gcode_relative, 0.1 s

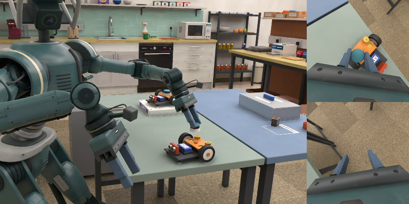R 459 -395 175, 50 2 -87, 2 -100 -1, 58. L 561 186 114, 50 -16 -85, -31 -95 0, 38. Base. Camera 640 -1035 535, -20 94 -27, 98 21 3

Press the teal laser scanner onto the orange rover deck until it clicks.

T2 G91 G1 X-3.7 Y-6.8 Z-5.5 A0.1 B0.2 C-0.7 S27.9
